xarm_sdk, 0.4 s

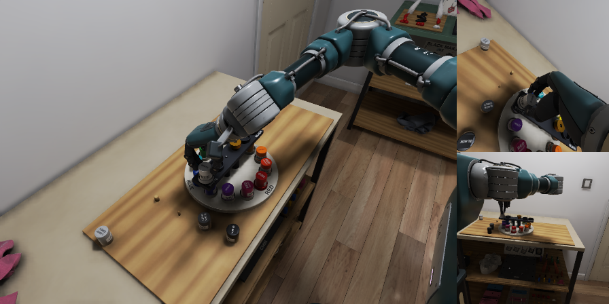R 526 -22 140, 1 0 -100, 99 10 1, 27, tips 15 26 124, 24 68 126, 6 68 125, -10 42 56, -22 42 50. Base. Camera 233 289 609, 42 -57 -71, -82 -58 -1
arm.set_servo_cartesian([526.1, -21.8, 140.1, 179.7, -0.1, 95.8])
arm.set_gripper_position(243)
arm.move_thumb(14.6, 25.7, 124.2)
arm.move_index(24.4, 68.3, 125.5)
arm.move_middle(5.6, 68.1, 125.2)
arm.move_ring(-10.4, 42.5, 55.9)
arm.move_little(-22.0, 41.9, 50.5)
base.move(0.0, 0.0, 0.0)

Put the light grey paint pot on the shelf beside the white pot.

arm.set_servo_cartesian([538.1, 0.4, 171.3, 179.6, -0.1, 95.8])
arm.set_gripper_position(416)
arm.move_thumb(14.6, 15.7, 124.2)
arm.move_index(23.5, 78.3, 125.5)
arm.move_middle(5.6, 78.1, 125.2)
arm.move_ring(-10.4, 40.5, 61.9)
arm.move_little(-21.0, 38.7, 55.7)
